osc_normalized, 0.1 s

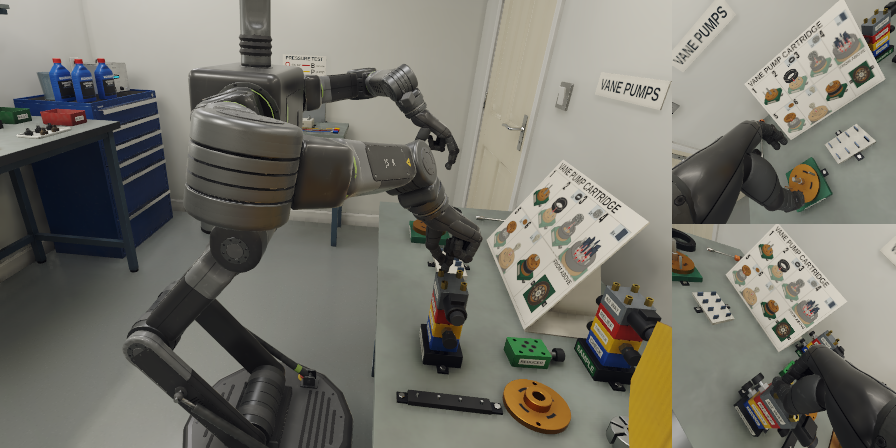R 396 -227 170, 1 1 -100, 92 38 2, 0, tips 28 52 117, 18 49 125, 7 45 63, -10 43 56, -22 41 51. L 414 191 247, 0 0 -100, -100 2 0, 72, tips 15 -3 125, 23 -90 126, 6 -91 126, -10 -40 66, -22 -39 59. Base. Camera 246 -865 530, -7 91 -41, 99 9 4

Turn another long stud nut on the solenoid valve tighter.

[0.000, 0.000, 0.000, 0.003, -0.001, 0.000, 1.00, -0.010, -0.072, 0.018, -0.022, 0.099, 0.025, 0.000, -0.006, 0.020, 0.000, -0.002, 0.032, -0.001, -0.013, 0.007, 0.000, 0.000, 0.000, 0.000, 0.000, 0.000, -0.51, 0.000, 0.000, 0.000, 0.000, 0.000, 0.000, 0.000, 0.000, 0.000, 0.000, 0.000, 0.000, 0.000, 0.000, 0.000, 0.000, 0.000, 0.000]
